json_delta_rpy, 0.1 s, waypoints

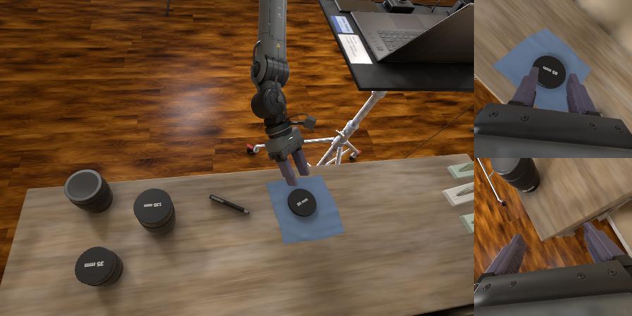R 543 -150 973, 4 57 -82, 93 -32 -17, 94. L 542 580 920, 73 37 -58, 56 -81 19, 46. Camera 814 312 1515, -49 16 -86, 14 98 10

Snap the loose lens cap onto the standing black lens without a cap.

{"right": {"position": {"x": 0.3, "y": 0.1, "z": 0.2}}, "left": {"position": {"x": 26.5, "y": 7.1, "z": -13.9}, "rotation": {"roll": 8.6, "pitch": 5.7, "yaw": -0.9}, "grip": 1.00}}
